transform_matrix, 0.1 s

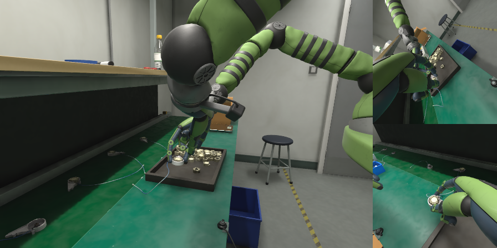R 666 95 102, -23 51 -83, 93 37 -3, 0, tips 19 66 142, 23 111 144, 5 24 78. L 650 263 175, 33 -20 -92, 17 97 -15, 0, tips 21 -68 141, 24 -107 144, 5 -25 78. Camera 538 704 345, 24 -95 -22, -97 -25 2
right matrix: -0.290 0.930 -0.227 0.666 0.778 0.367 0.510 0.095 0.557 -0.029 -0.830 0.102; gripper: 0.000; thumb: 0.019 0.066 0.142; index: 0.023 0.111 0.144; middle: 0.005 0.024 0.078
left matrix: -0.927 0.172 0.334 0.650 0.109 0.974 -0.200 0.263 -0.360 -0.149 -0.921 0.175; gripper: 0.000; thumb: 0.021 -0.068 0.141; index: 0.024 -0.107 0.144; middle: 0.005 -0.025 0.078

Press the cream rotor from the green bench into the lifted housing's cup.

right matrix: -0.207 0.965 -0.163 0.729 0.806 0.263 0.530 0.129 0.554 -0.021 -0.832 0.098; thumb: 0.020 0.074 0.138; index: 0.022 0.099 0.146; middle: 0.005 0.024 0.079
left matrix: -0.928 0.173 0.330 0.631 0.110 0.974 -0.200 0.299 -0.356 -0.149 -0.923 0.188; thumb: 0.020 -0.067 0.141; index: 0.023 -0.107 0.144; middle: 0.005 -0.025 0.079
